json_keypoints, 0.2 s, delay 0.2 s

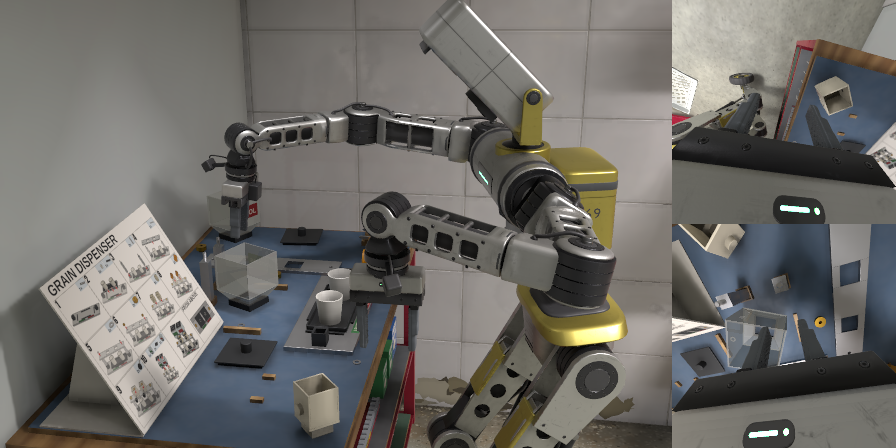R 605 -251 945, 10 -3 -99, -30 -95 0, 38. L 344 370 977, 0 0 -100, 96 -27 0, 66. Base. Camera 484 1582 1628, -5 -94 -35, -100 6 -3
{"right": {"points": [593.8, -247.1, 1064.2, 614.1, -222.9, 944.8, 596.4, -278.3, 944.7]}, "left": {"points": [343.7, 369.0, 1097.1, 385.0, 358.2, 977.0, 302.4, 380.9, 977.2]}, "base": [0.0, 0.0, 0.000]}

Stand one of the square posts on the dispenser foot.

{"right": {"points": [631.5, -263.0, 1056.7, 658.2, -240.4, 938.3, 642.9, -296.5, 938.4]}, "left": {"points": [343.6, 369.1, 1096.9, 384.9, 358.3, 976.9, 302.3, 381.0, 977.0]}, "base": [-0.1, 0.0, 0.000]}
